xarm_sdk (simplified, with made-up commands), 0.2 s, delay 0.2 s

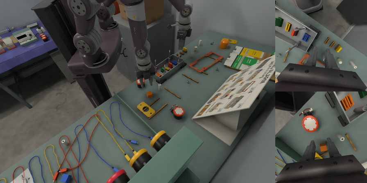R 305 -233 69, 0 0 -100, 96 27 0, 40. L 540 63 101, 0 1 -100, 42 91 0, 27. Base. Camera 351 -757 618, -13 64 -75, 99 4 -13
right.set_servo_cartesian([305.2, -232.8, 68.7, -180.0, 0.2, 105.5])
right.set_gripper_position(362)
left.set_servo_cartesian([540.1, 63.3, 100.8, 179.7, -0.2, 155.0])
left.set_gripper_position(247)
base.move(0.0, 0.0, 0.0)

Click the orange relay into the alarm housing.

right.set_servo_cartesian([310.6, -249.5, 66.0, -179.8, 0.1, 70.5])
left.set_servo_cartesian([540.0, 63.4, 100.6, 179.7, -0.2, 154.9])
